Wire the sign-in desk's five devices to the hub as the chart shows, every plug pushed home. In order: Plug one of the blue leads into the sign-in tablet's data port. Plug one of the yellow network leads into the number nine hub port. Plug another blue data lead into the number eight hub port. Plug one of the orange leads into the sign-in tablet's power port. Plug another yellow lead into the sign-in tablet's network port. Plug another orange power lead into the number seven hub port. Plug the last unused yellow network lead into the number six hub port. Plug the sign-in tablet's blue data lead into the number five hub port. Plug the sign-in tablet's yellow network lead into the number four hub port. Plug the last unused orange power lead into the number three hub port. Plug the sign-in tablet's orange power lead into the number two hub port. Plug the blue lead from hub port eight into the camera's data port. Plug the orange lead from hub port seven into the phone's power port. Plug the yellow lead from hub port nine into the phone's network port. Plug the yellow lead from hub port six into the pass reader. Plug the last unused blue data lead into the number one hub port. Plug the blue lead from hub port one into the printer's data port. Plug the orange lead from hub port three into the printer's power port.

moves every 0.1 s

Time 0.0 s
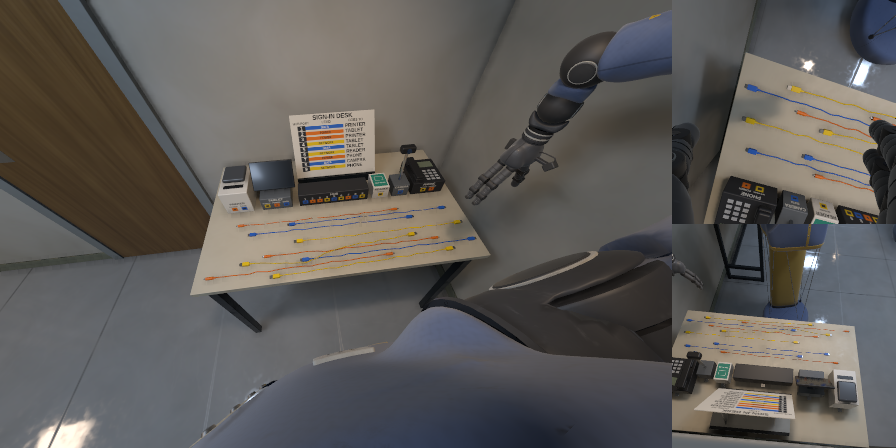C552 R632626384500600499408500462152t500408677i515590678m485590678e671485297

R499498498
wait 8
R497499498t500501500i500499500m500499500
R486499493t500509500i500491500m500491500
R473498488t500512500i500488500m500488500
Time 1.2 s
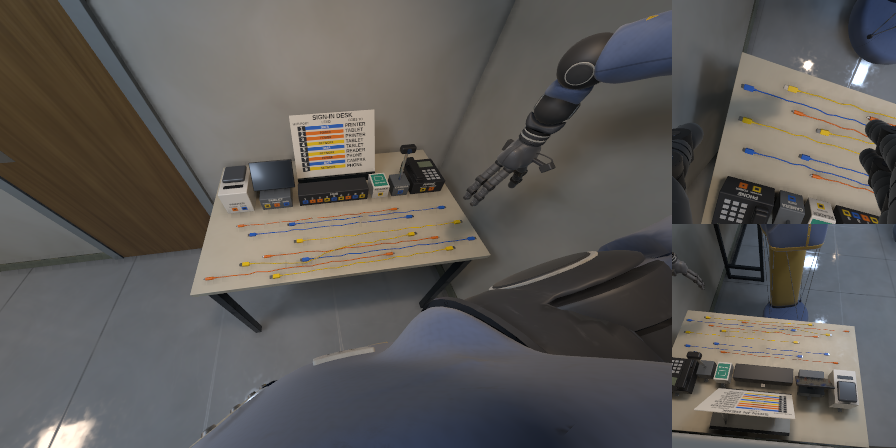C552 R630626383500600499407500462152t500411677i515587679m485587679e671485297

R463497484t500511499i500489499m500489499
R457498481t500508499i500490499m500490499
R454499480t500506500i500489500m500489500
R453499479t500506500i500488500m500488500
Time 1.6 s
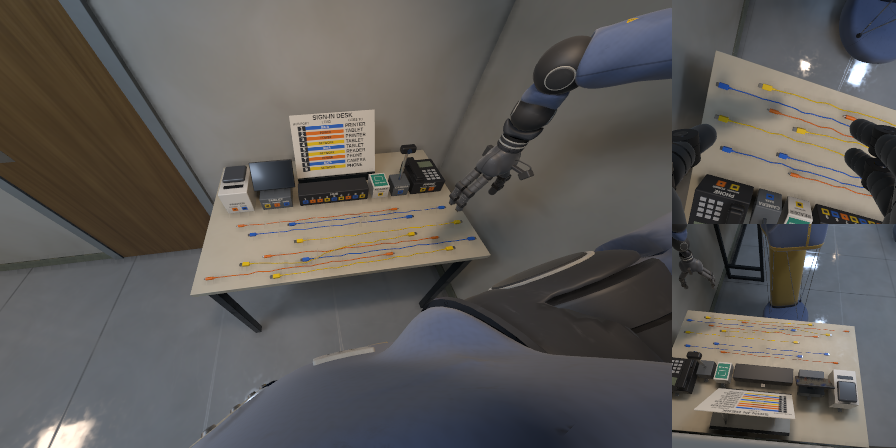C552 R610626375501600500408500462122t500425677i515570678m485570678e671488301

R453499480t500506500i500488500m500488500e499510516
R453499479t500507500i500488500m500488500
R452498479t500508500i500488500m500488500
R453498480t500509500i500488500m500488500
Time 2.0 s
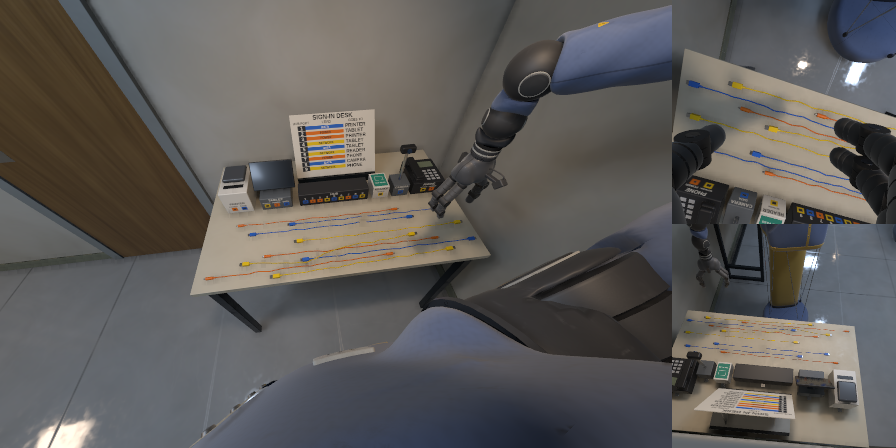C552 R589626366501600500408501462098t500434677i515554678m485554678e669492310

R458499482t500509500i500488497m500488497e499520524
R464499484t500509500i500488491m500488491e496515522
R470499487t500510500i500487485m500487485e494505518
R483499491t500510500i500488486m500488486
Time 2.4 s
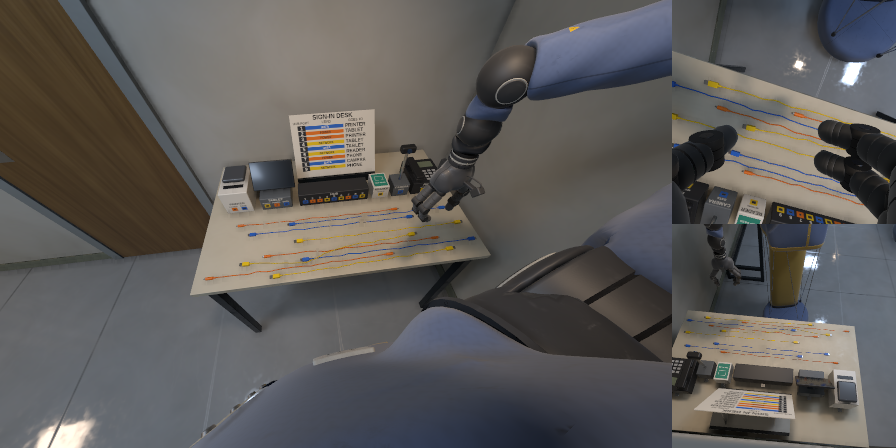C552 R575626360501600500408501462068t500446677i515537666m485537666e665495321

R494498496t500511495i500489491m500489491
Rt500512489i500490497m500490497
Rt500512484i500494499m500494499
Rt500512487i500494500m500494500
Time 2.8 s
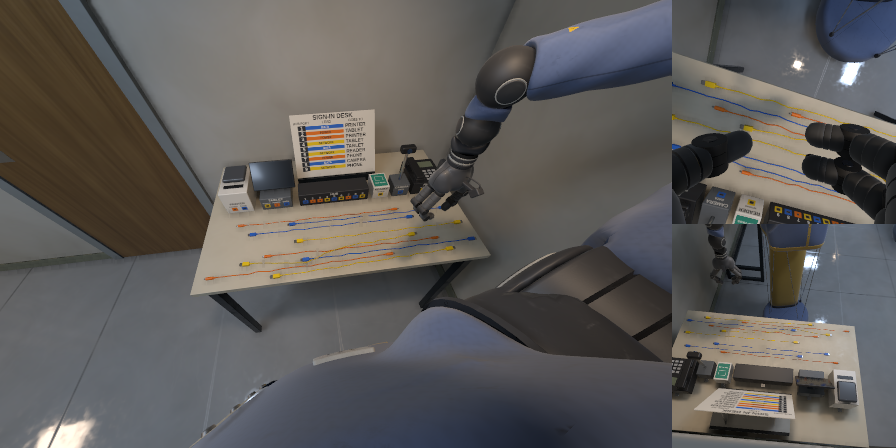C552 R575626360500600499408500462044t500461666i515527660m485527660e665495322

Rt500509493
R497498499t500507498i500498500m500498500
Rt500505500
Rt500505500
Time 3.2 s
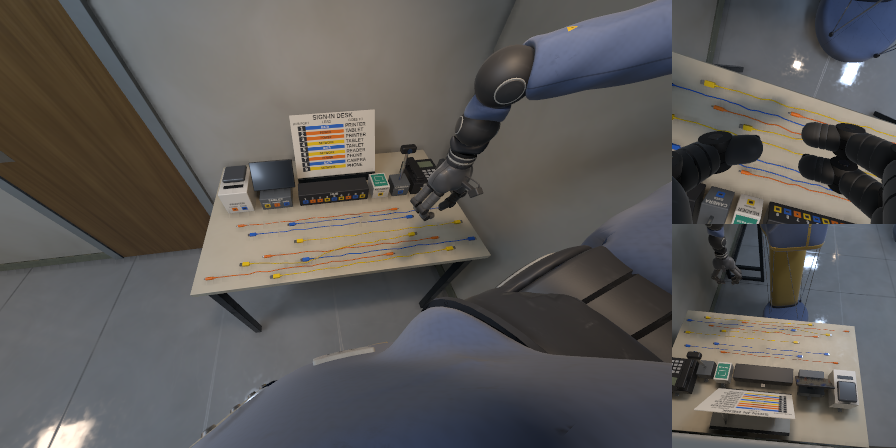C552 R575626360500600499408500462030t500471659i515524660m485524660e665495322

R499498498t500504499i500499499m500499499
Rt500504499i500497499m500497499
Rt500502500i500500499m500500499
R499499499i500501500m500501500
Re504504499
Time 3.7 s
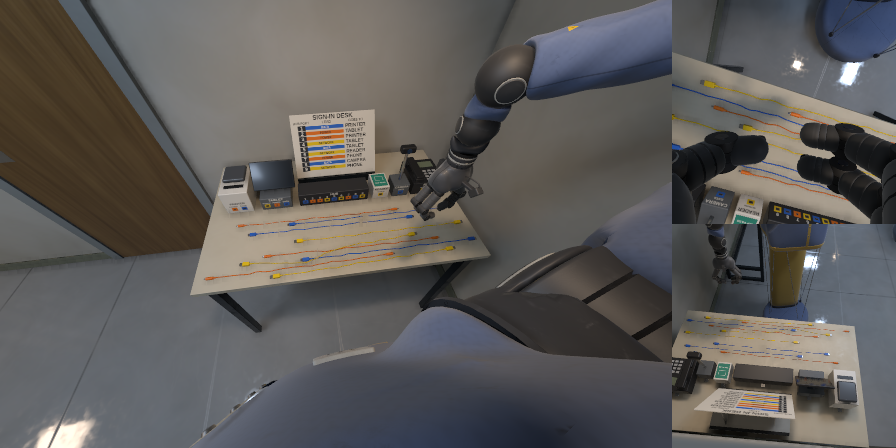C552 R575626360500600499408500462025t500475658i515523659m485523659e665495322

Re504502502
Re504500504
R499500498e504499505
Re504499506
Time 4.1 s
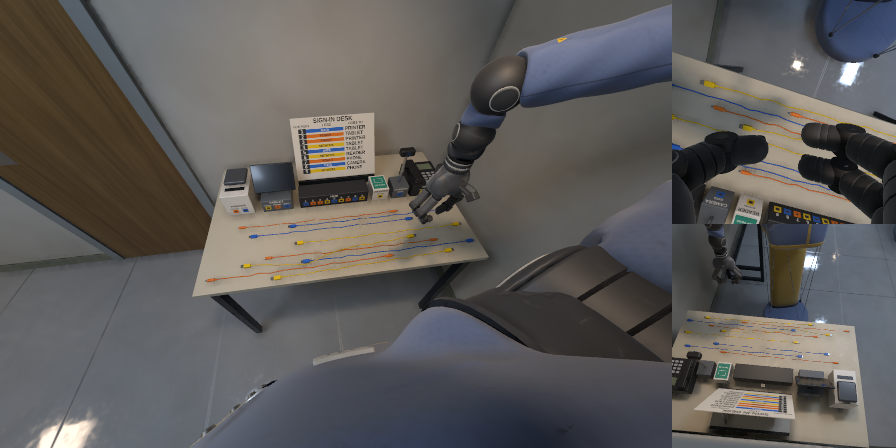C552 R575631360500600499408500462026t500475659i515523660m485523660e665498324

Re503497506
Re503497506
Re504497506
Re503496506
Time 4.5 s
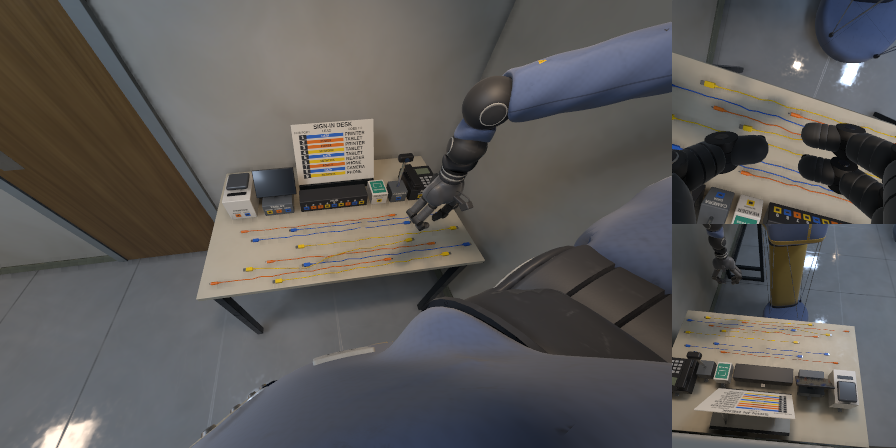C552 R575639360500600499408500462026t500475659i515523660m485523660e664502328

Re503496505
R499498499e504497504
Re504498503
Re504499502
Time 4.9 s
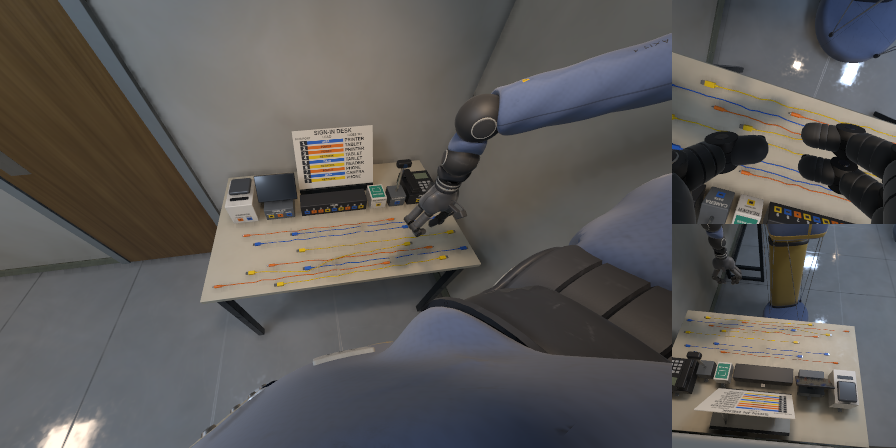C552 R575647360500600499408500462026t500475659i515523660m485523660e663506332

Re504500500
Re504501498
R499498498
hold
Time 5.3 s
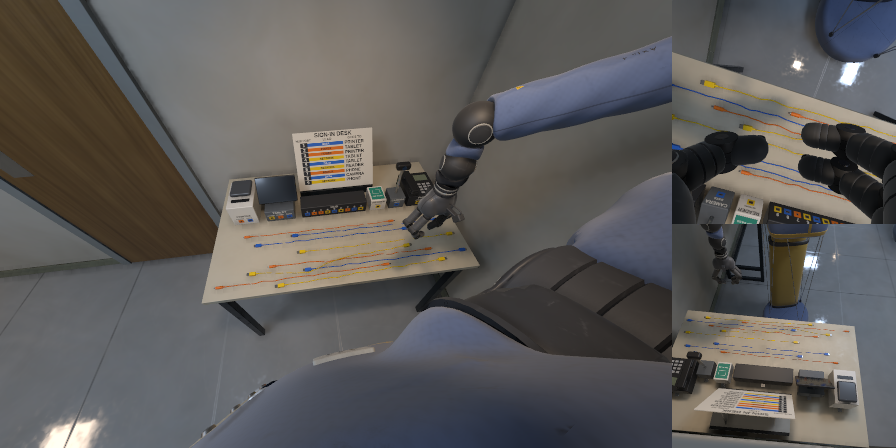C552 R575649359500600499408500462026t500475659i515523660m485523660e663507333

hold
hold
R485498493e487488513
R471498488e473479527
R466498486e468482530
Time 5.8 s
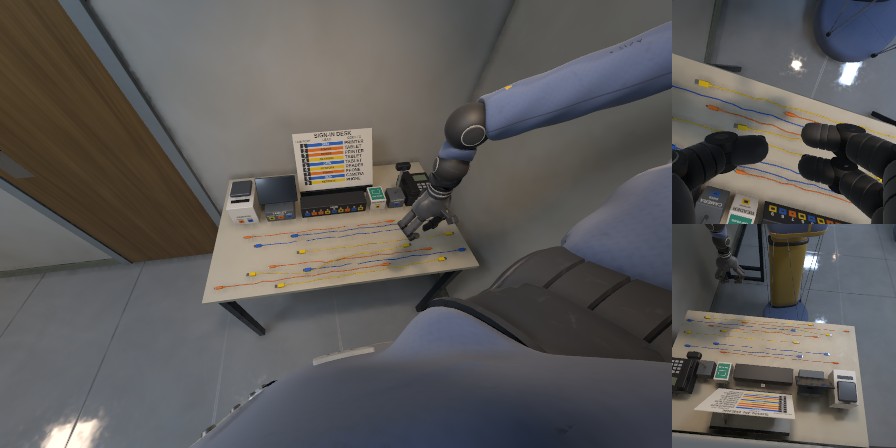C552 R568650357500600499408500462026t500475659i515523660m485523660e654502341

R468499486
R477498489
R490498494
hold
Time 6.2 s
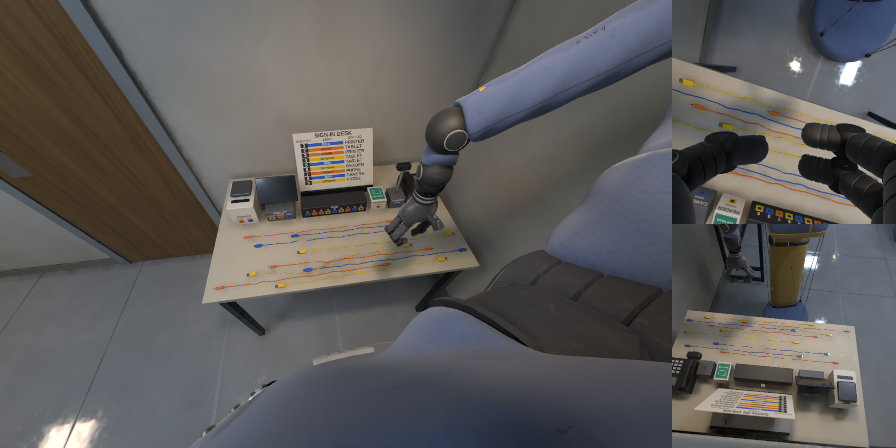C552 R561649353501600499408501462026t500475659i515524660m485523660e645497349

hold
hold
hold
hold
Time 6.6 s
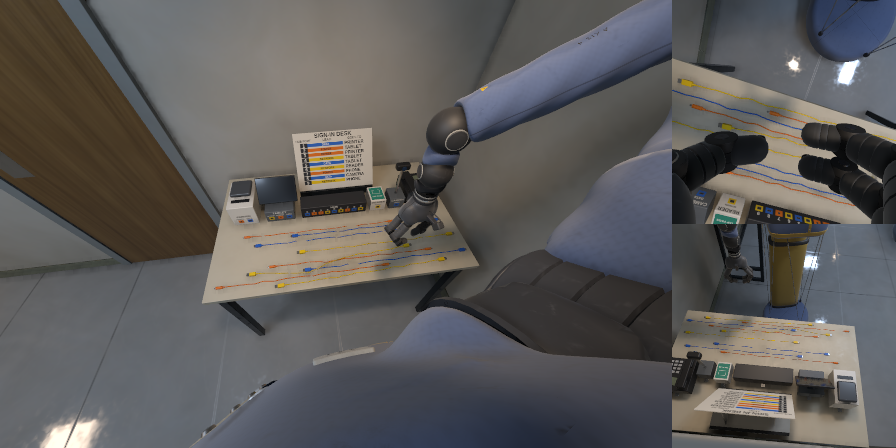C552 R560650353500600499408500462026t500475659i515524660m485523660e644497349

hold
hold
hold
hold
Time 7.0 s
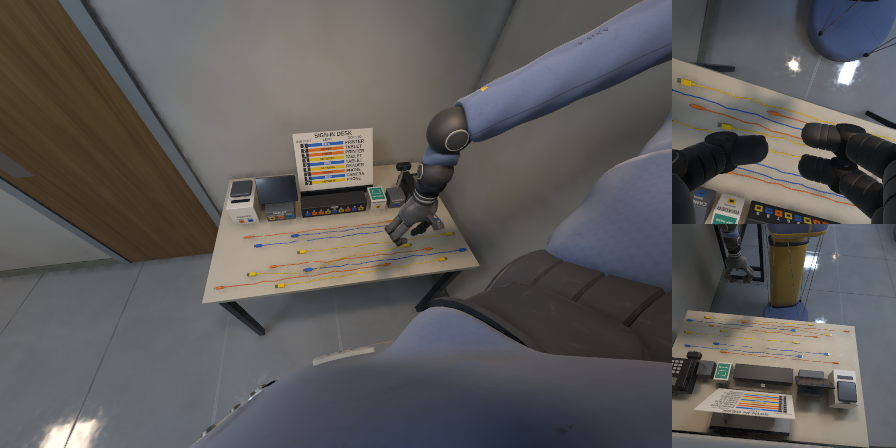C552 R560649353500600499408500462026t500475659i515524660m485523660e645497349

hold
Re507506494
hold
Re504502496
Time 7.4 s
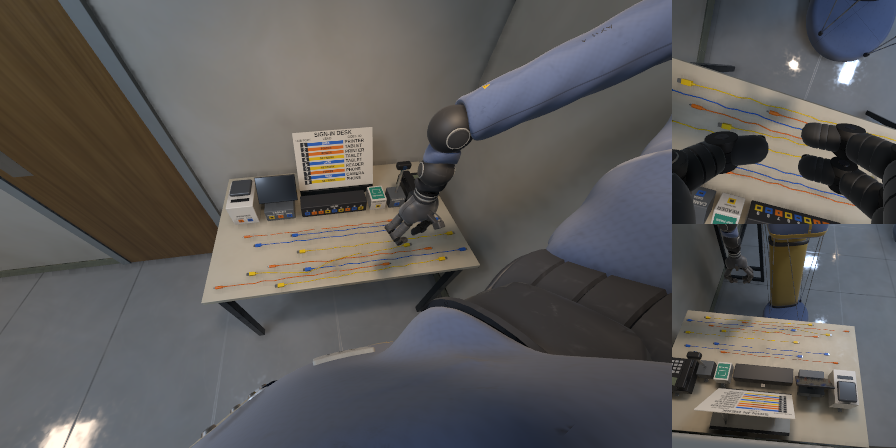C552 R560648353500600499408500462026t500475659i515524660m485523660e645497348

Re497492499
Re490483500
Re486479500
Re486479499
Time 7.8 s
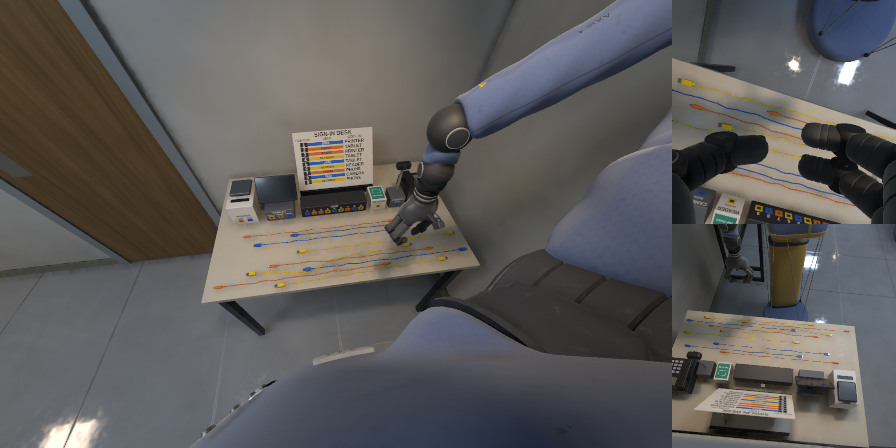C552 R560648353500600499408500462026t500475659i515524660m485523660e639489350

hold
Re503499497
hold
hold
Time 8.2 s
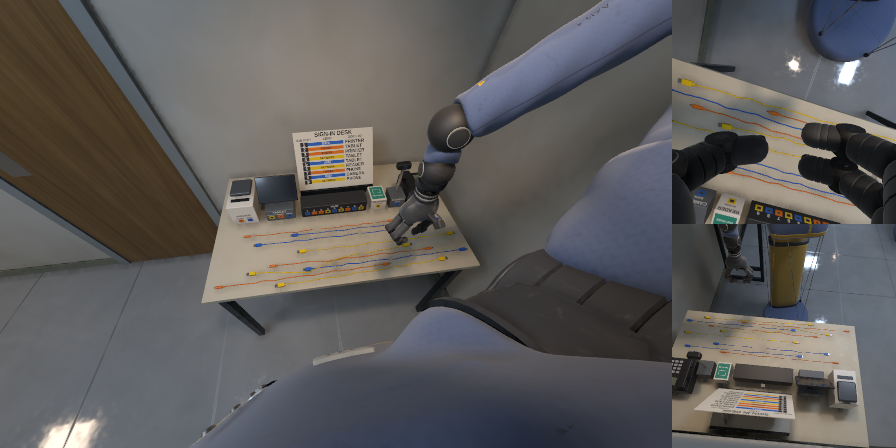C552 R560648353500600499408500462026t500475659i515524660m485523660e637485350

hold
B502502499
B507508493
B516518485
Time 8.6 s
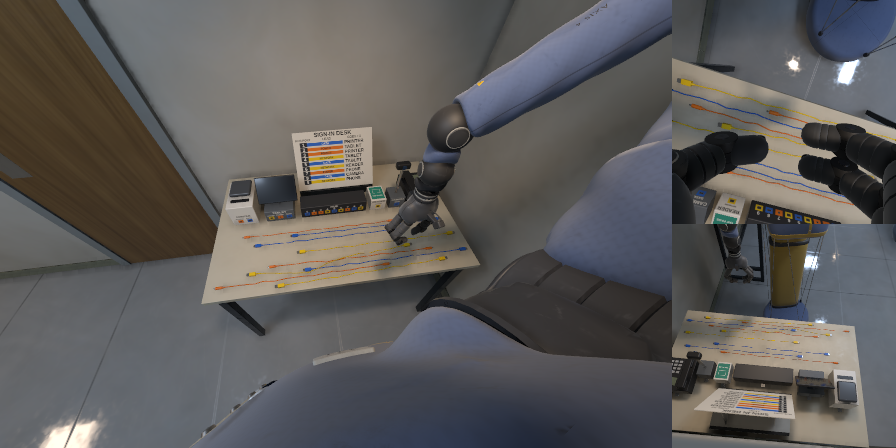C552 R559648353500600499408500462026t500475659i515524660m485523660e635485350

B525527478
B532534471
B537540466
B541544464
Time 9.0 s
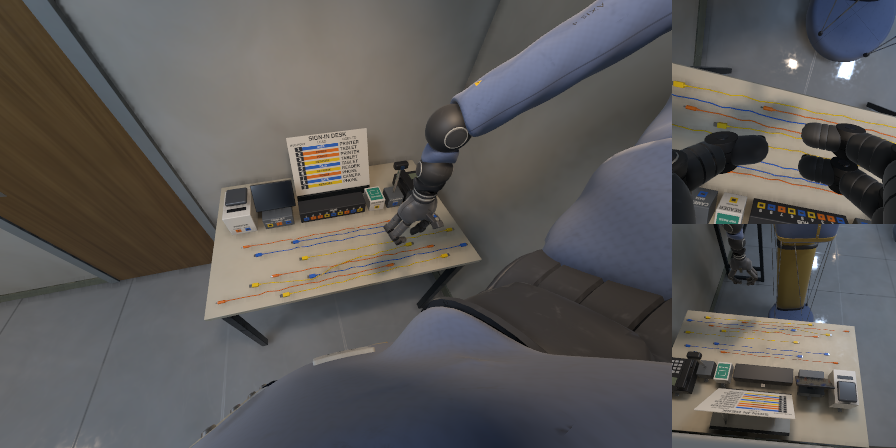C552 R559648353500600499408500462026t500475659i515524660m485523660e633485350

R501499499 B543546462
B542545462
B539542465
B534536470
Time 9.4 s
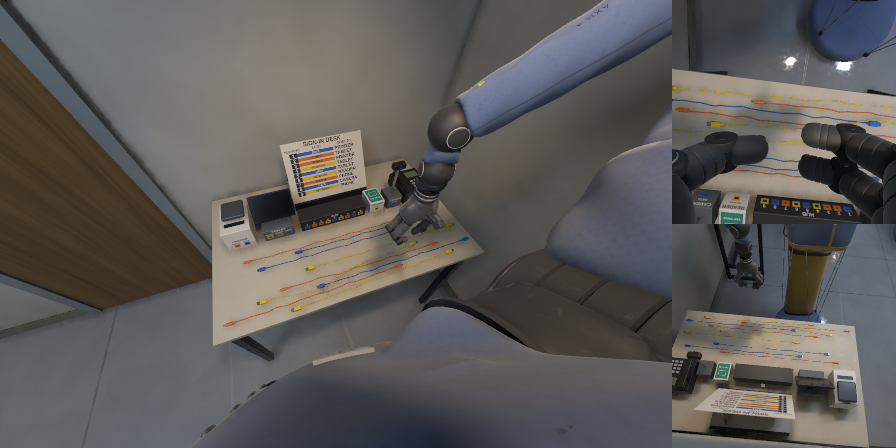C552 R561648353500600499408500462026t500475659i515524660m485523660e638485349

B527529476
B519521483
B510512491
hold
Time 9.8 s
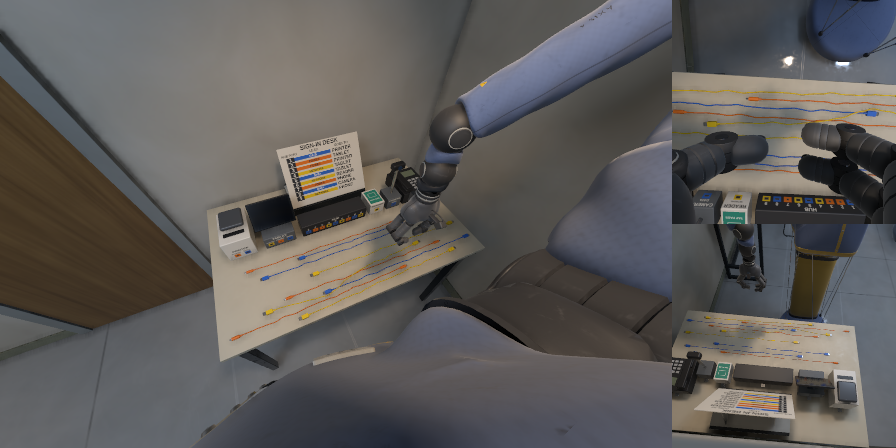C552 R561648353500600499408500462026t500475659i515524660m485523660e639486348

hold
hold
hold
hold
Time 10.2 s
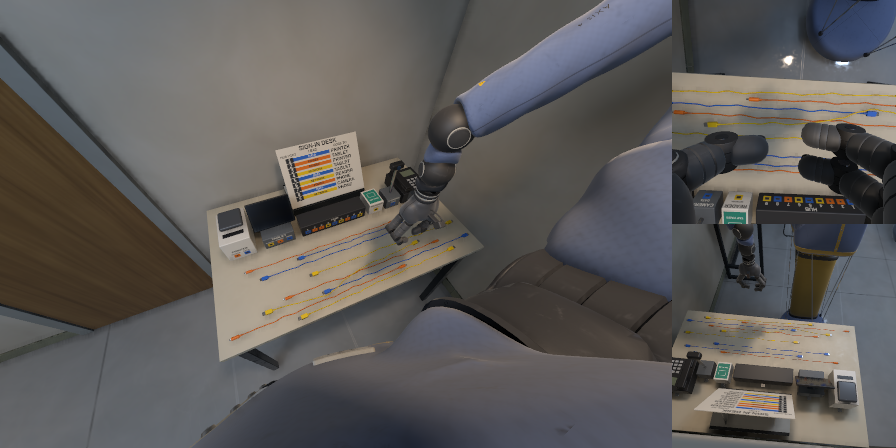C552 R560648353500600499408500462026t500475659i515524660m485523660e636485350

hold
hold
hold
hold
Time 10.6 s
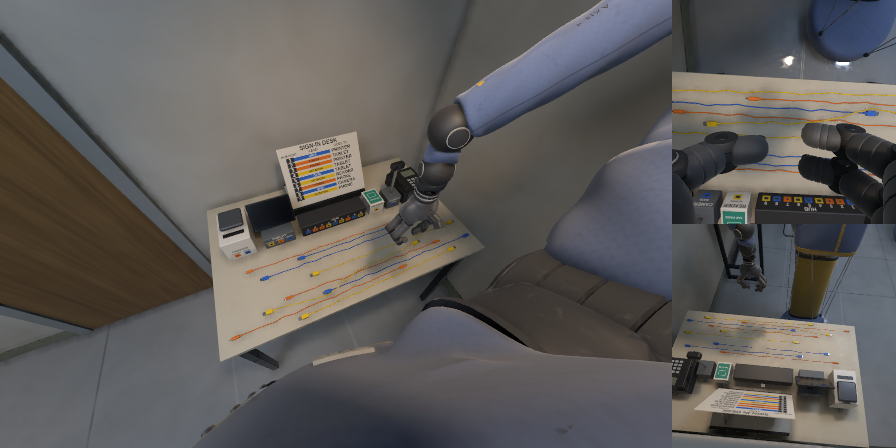C552 R560648353500600499408500462026t500475659i515524660m485523660e637485349

hold
hold
hold
R500498499
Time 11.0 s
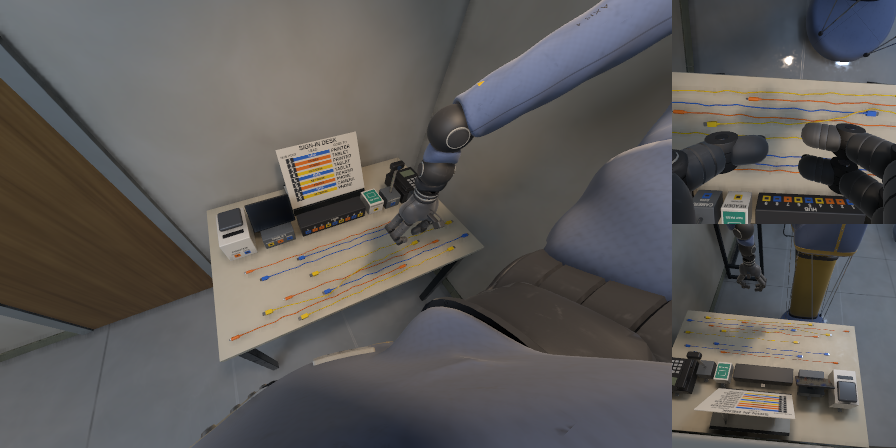C552 R560648353500600499408500462026t500475659i515524660m485523660e636485350

R501498499
R502498499
R502498499501501500500
R502498499
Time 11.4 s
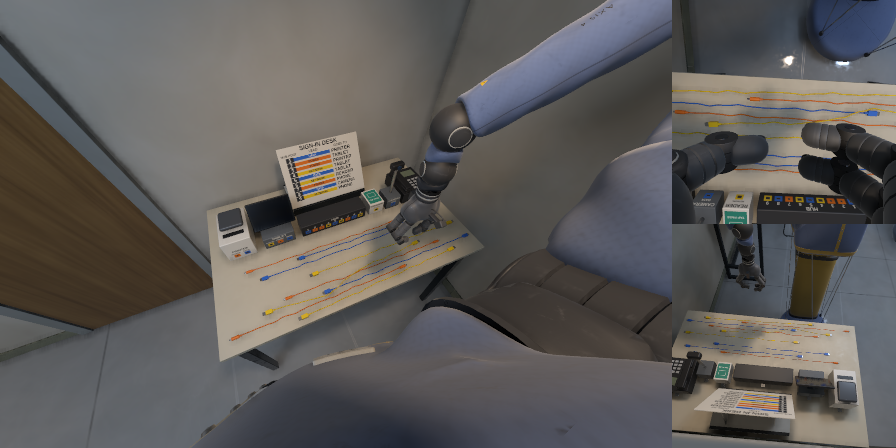C552 R561648354500600500407500462026t500475659i515524660m485523660e638485348

R503497500501501499500
R504497500
R504497500500502500500
R505497500500502500500
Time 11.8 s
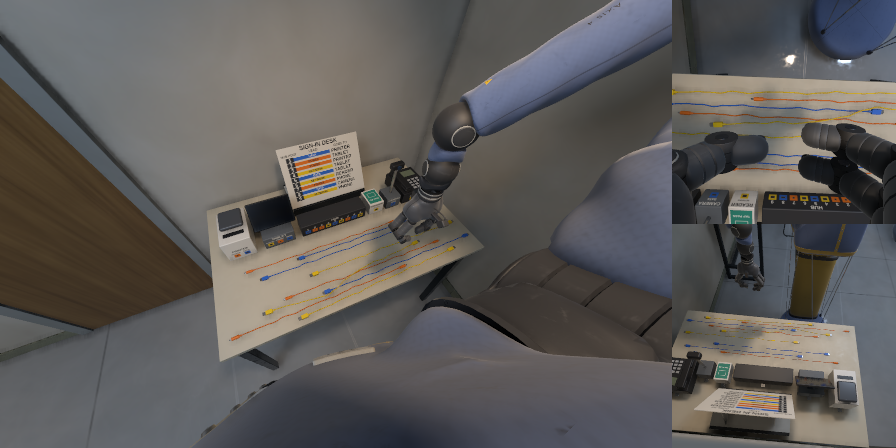C552 R563647354500600500407500464026t500475659i515524660m485523660e640485346

R506497500501502500500e507500492
R506497500501502499500e507500493
R506497500501502499500e509502492
R506497500501502500500e511503490
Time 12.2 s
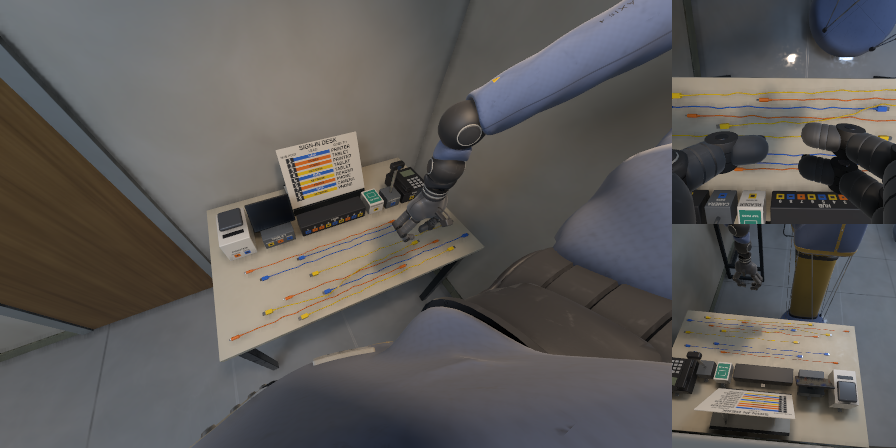C552 R566646355501600501406501467026t500475659i515524660m485523660e642484344

R507497500501502500500e512502490
R508497500501502499500e512503490
R508496500501502499500e512503489
R508496499501503500500e513503487
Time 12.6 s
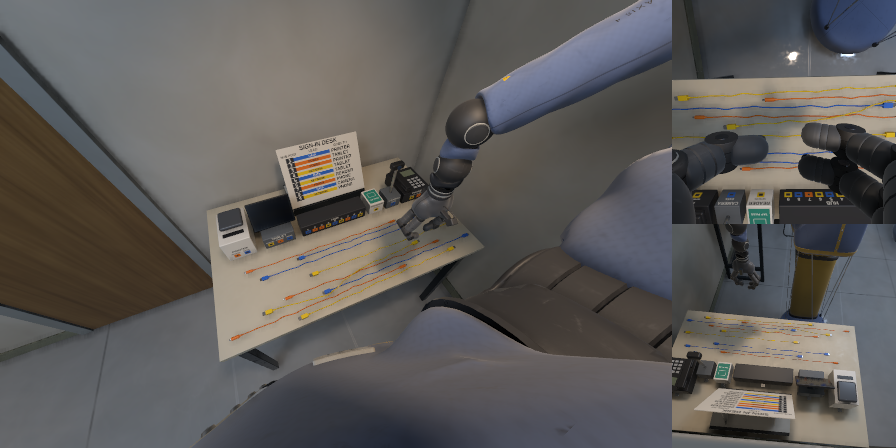C552 R570645356501600502405502470026t500475659i515524660m485523660e646485340

R509496499501503500500e513503487
R509497499501503499500e513505489
R509498499501503499500e513505489
R509498499501503500500
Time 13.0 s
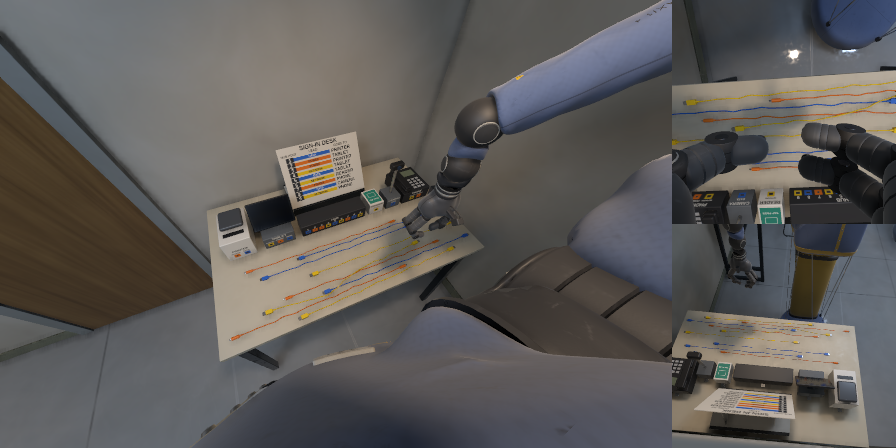C552 R573645356501600503403502474026t500475659i515524660m485523660e650485335

R509497499501503500500
R509497498501503500500
R508498498501503500500e514507487
R508498498501503500500e514509487
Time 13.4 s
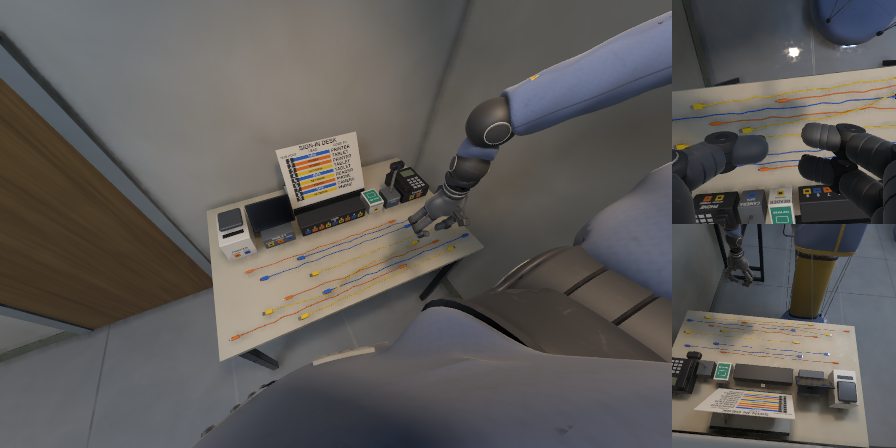C552 R578644356501600505402502479026t500475659i515524660m485523660e655487329

R509498498501503500500e514508485
R509499497501503500500e514509485
R508499496500503500500e514509486
R508500496500503500500e513509487
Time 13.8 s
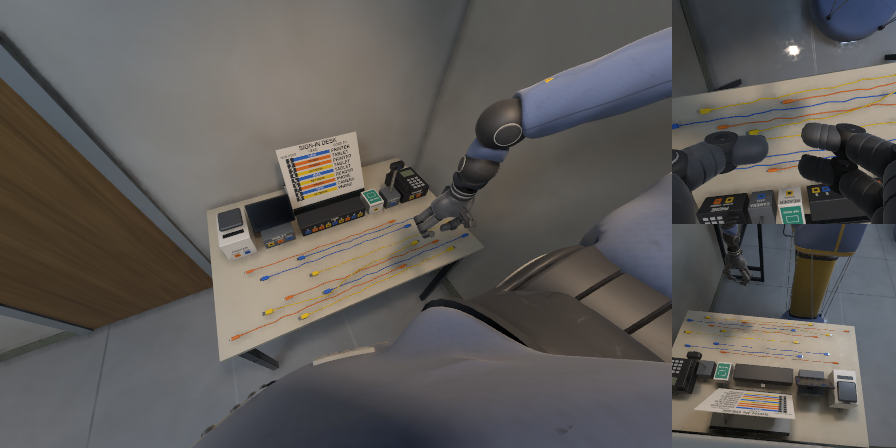C552 R582644355500600505401501483026t500475659i515524660m485523660e661489324

R507500497500503500500e513510487
R506500496501503500500e514511486
R506501496501503501500e514511485
R506501495500503501500e513511486
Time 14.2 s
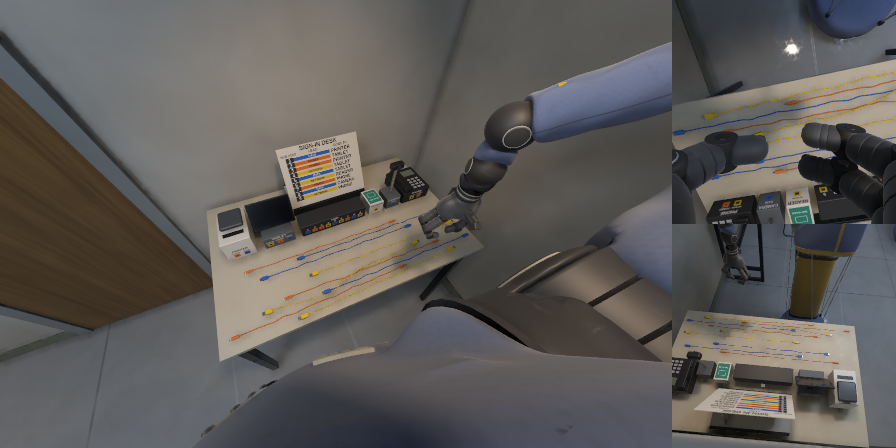C552 R586645354499600506401500488026t500475659i515524660m485523660e666493318

R505502495500503501500e513513486
R504502495500503501500e512513487
R504502495500503501500e511513487
R503503494500503501500e511514488
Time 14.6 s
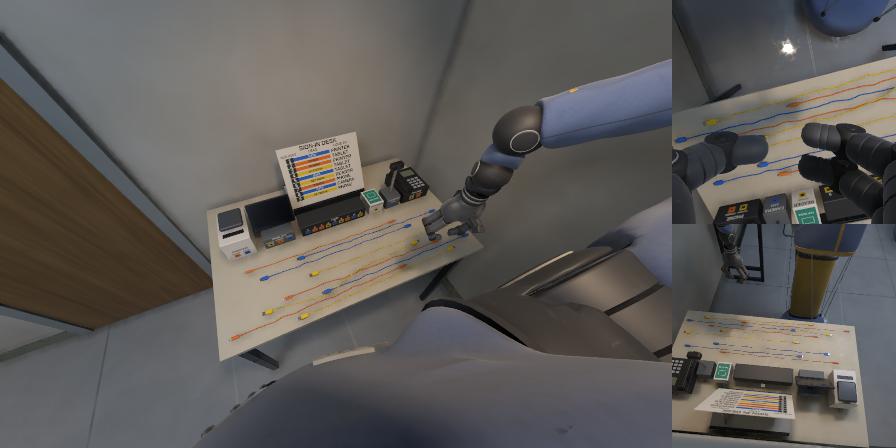C552 R588646353498600506400498492026t500475659i515524660m485523660e671499313

R502504494499502501500e511515489
R501503495499502501500e511514489
R500504494500502501500e510515489
R500504494500502501500e509514490
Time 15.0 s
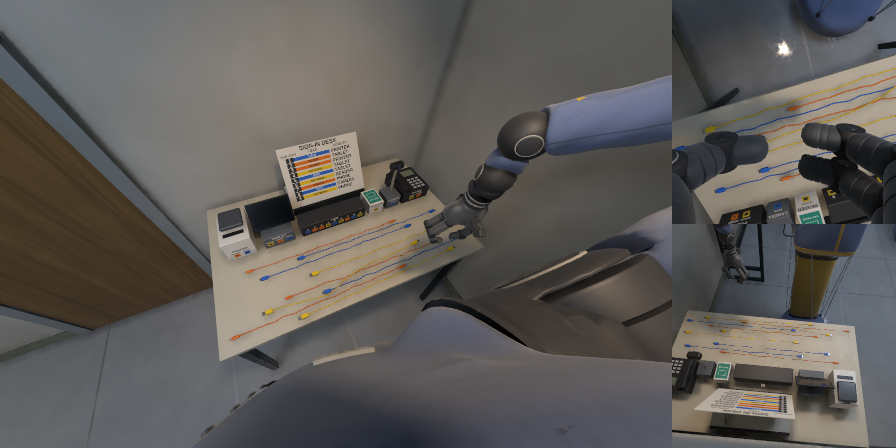C552 R589649351496600505400496496026t500475659i515524660m485523660e676505308

R499505494499502502500e509515490
R497505494499502502500e508515492
R497505495e507515494
R496506495499501501500e508516494
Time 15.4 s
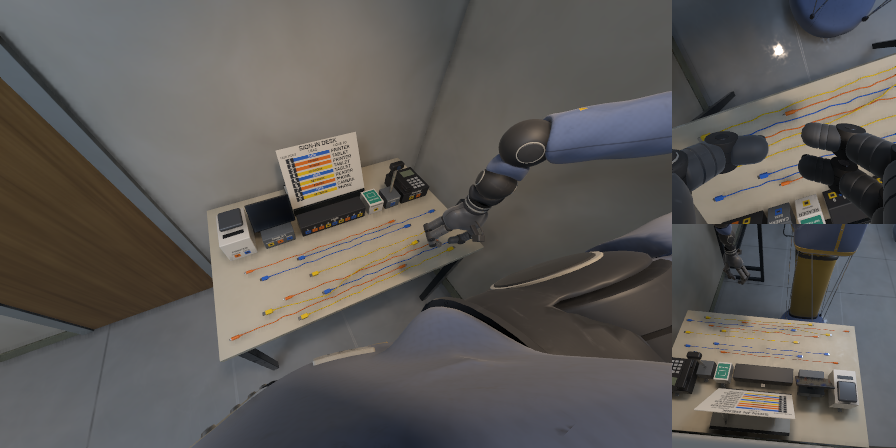C552 R588651349493600504400493498026t500475659i515524660m485523660e679513306

R495506494499501502500e506516493
R494505495499501502500e507514493
R494505494499501502500e505515494
R493505495e506515496
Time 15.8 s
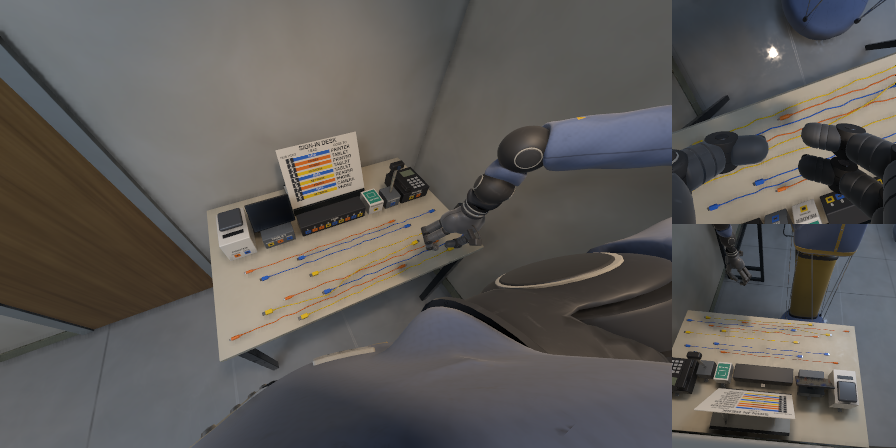C552 R586654347490599503401490500026t500475659i515524660m485523660e682521304

R492506495500500502500e503515497
R491506496499500502500e504514498
R491506495499500502500e502514499
R490505495499499501500e503515500
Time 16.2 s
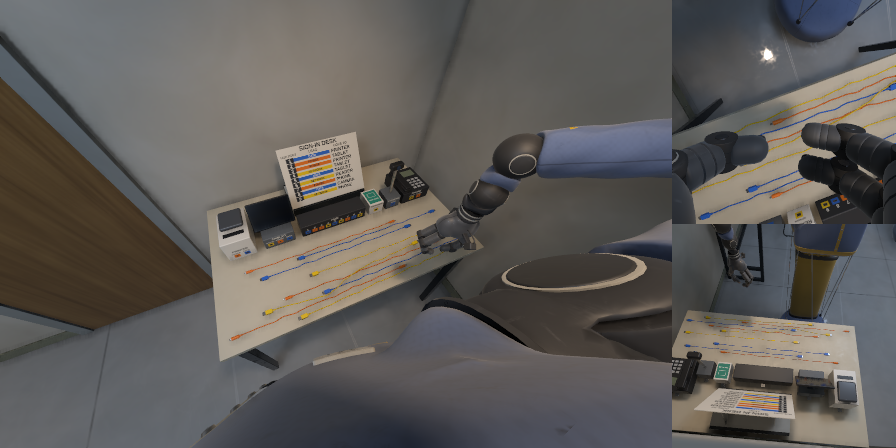C552 R583658346487599502401487500026t500475659i515524660m485523660e683529304

R490505496499499501500e503514500
R490505496499499502500e502513499
R489505496499499502500e501514500
R489504496499499501500e500514503
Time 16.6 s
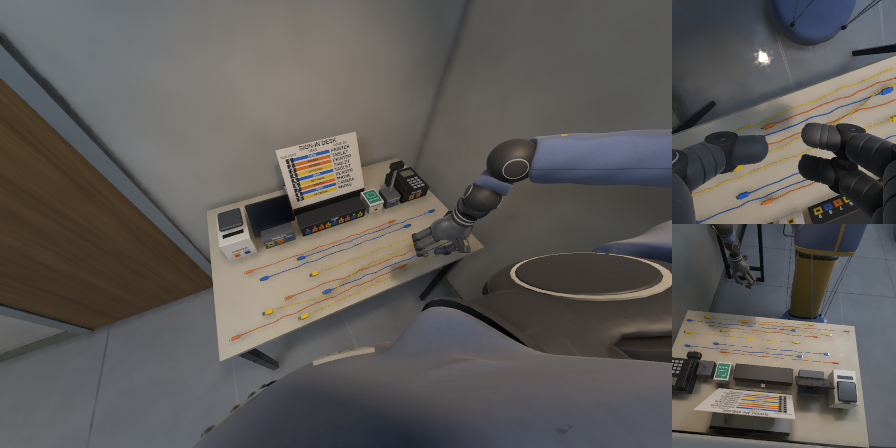C552 R579660345484599500401484499026t500475659i515524660m485523660e684537305

R489504496499498501500e499513504
R489503498500498501500e499509504
R488503498500498501500e499511504
R488503497499498501500e499511505
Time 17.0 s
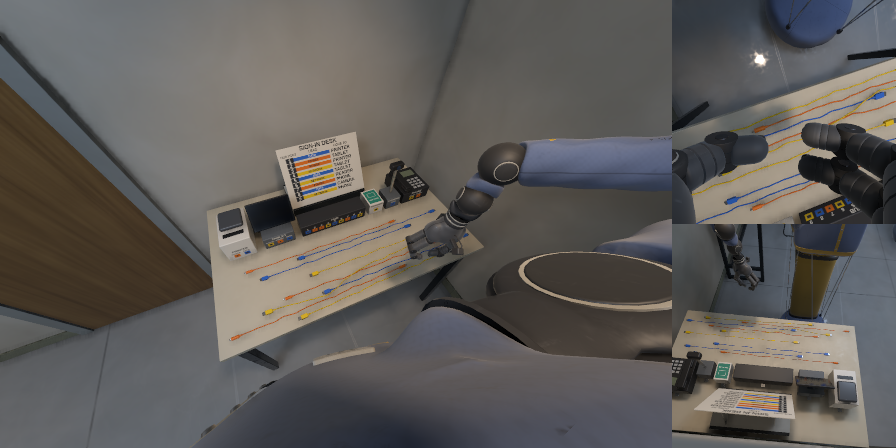C552 R574662344483599498402483496026t500475659i515524660m485523660e683543309

R489503497499498501500e499511505
R489502498500497501500
R489502498500497500500
R490502498500497500500
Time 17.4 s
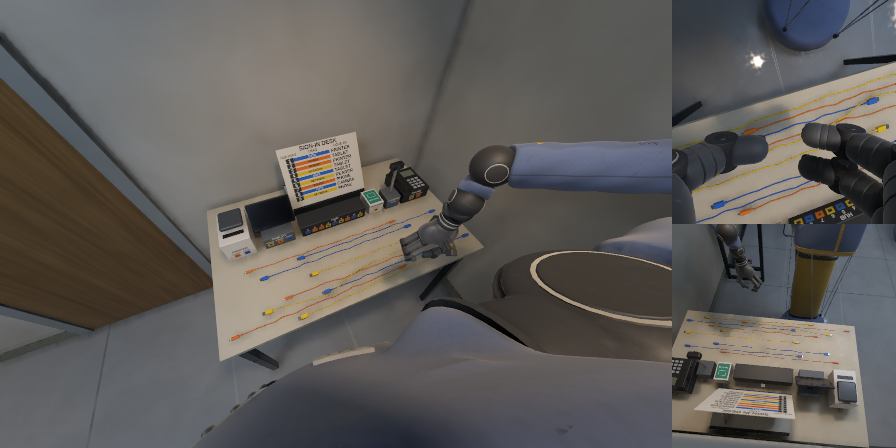C552 R570664343482598497402482492026t500475659i515524660m485523660e681548313

R489501499500497500500
R490501499500497500500
R490501499500497500500
R491500499500497500500
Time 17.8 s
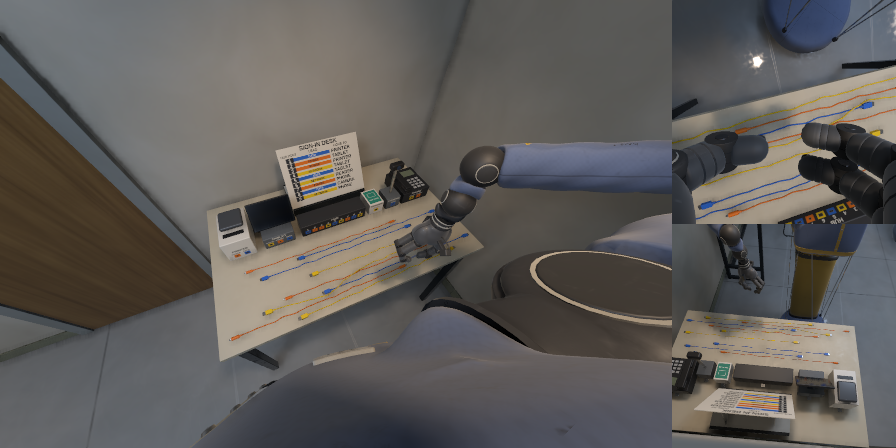C552 R566666343482598496402482488026t500475659i515524660m485523660e679552318

R491499500500497500500
R491499500500497499500
R491500500500497499500
R492499500500497499500
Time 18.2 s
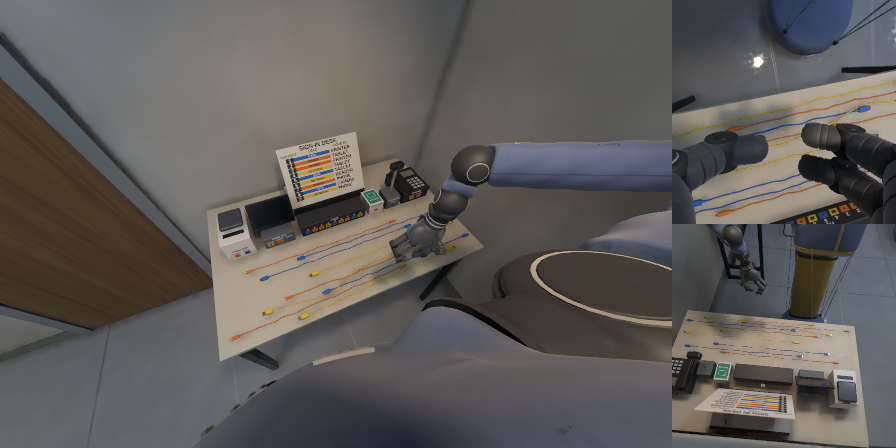C552 R562666344483598495403482483026t500475659i515524660m485523660e677555322

R493499500500497499500
R494499500500497499500
R494498501501497499500e497498507
R494498501501497499500
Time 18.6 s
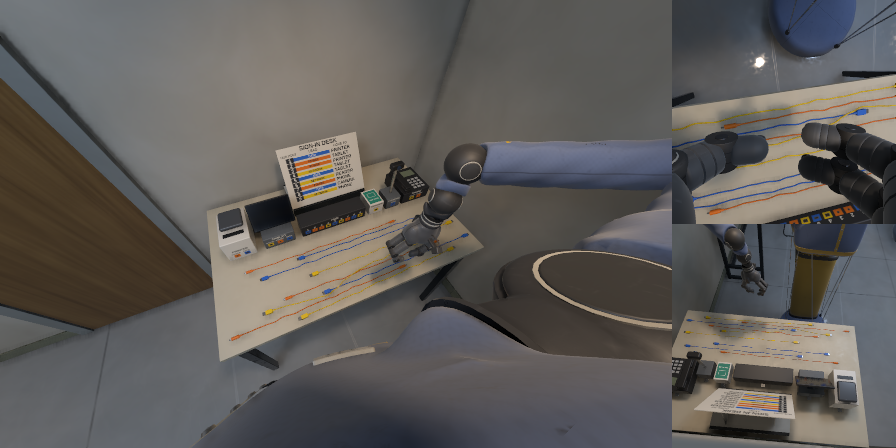C552 R560666345484599494404484479026t500475659i515524660m485523660e674558326

R495498502501497498500e496494510
R496498501501497498500e495489511
R496497502501497498500e495489510
R496496502501497498500e493490511
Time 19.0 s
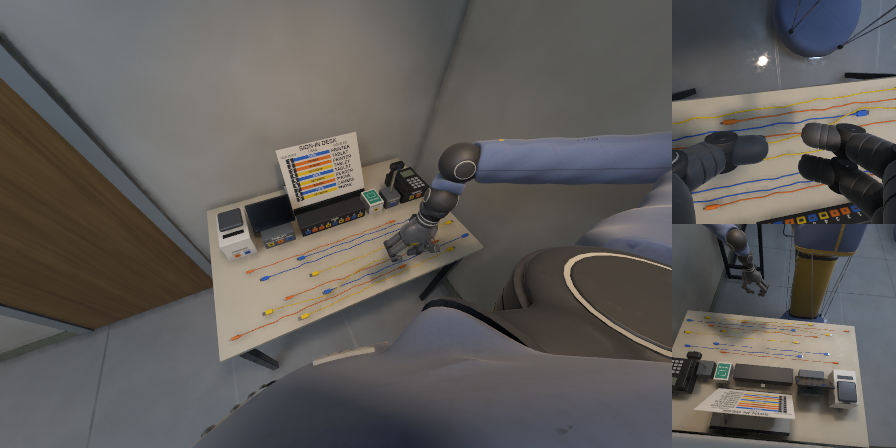C552 R559666346486599495404485476026t500475659i515524660m485523660e672556331

R496495503501496498500e494490510
R496495504501496497500e495492511
R497496503501497497500e495495509
R498497502501498498500e498497504
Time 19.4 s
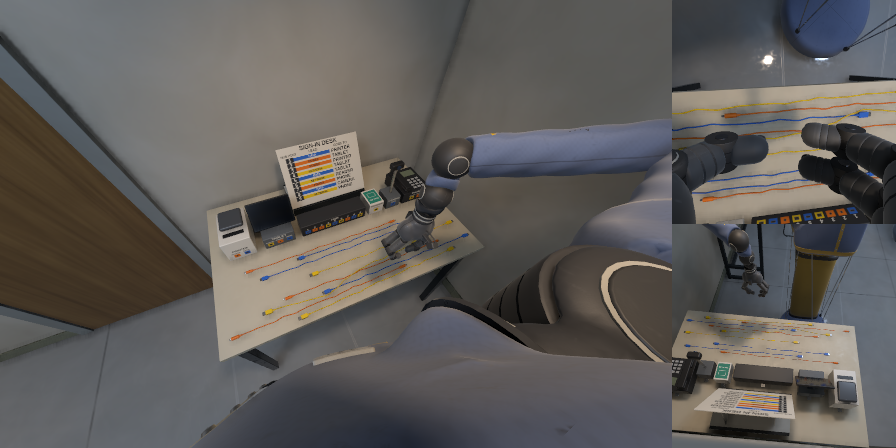C552 R558665347489599495405489471026t500475659i515524660m485523660e668553336

R499497501501498498500e499496503
R499497502501498498500e498496504
R499496502501498498500e499496503
R499497502501498498500e498496503
